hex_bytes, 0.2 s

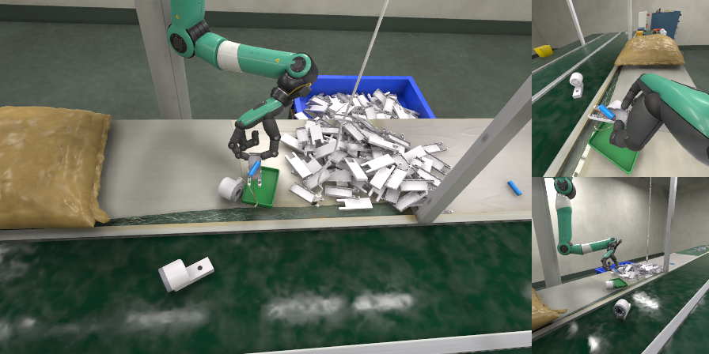R 18 676 578, 4 81 -59, -100 0 -7, 16, tips 27 32 134, 26 82 136, 9 56 78. Camera 1532, 6 79 61, 100 -7 0

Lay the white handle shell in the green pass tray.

800800800800800800FD5800800800800800800800800800
